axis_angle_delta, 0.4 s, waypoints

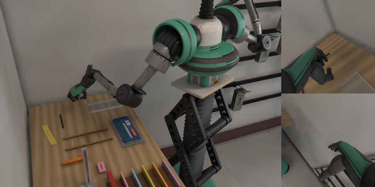R 174 -410 487, 0 0 -100, 100 0 0, 96, tips 15 -12 123, 21 106 124, 4 106 125, -13 107 122, -28 104 102. L 525 411 95, 15 -11 -98, -55 -84 1, 12, tips 17 -27 106, 17 -66 108, 6 -43 74, -10 -40 66, -22 -39 60. Base. Camera -686 1042 901, 63 -59 -50, -68 -73 1

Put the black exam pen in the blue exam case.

right position: 0.0 0.0 0.0; thumb: 0.0 0.0 0.0
left position: 0.7 11.0 -6.3; rotation: 0.02 -0.03 1.00 11.8; gripper: 1.2; thumb: 0.0 0.0 0.0; index: 0.0 0.0 0.0; middle: 0.0 0.0 0.0; ring: 0.0 0.0 0.0; little: 0.0 0.0 0.0
base: 0.0 0.0 0.0
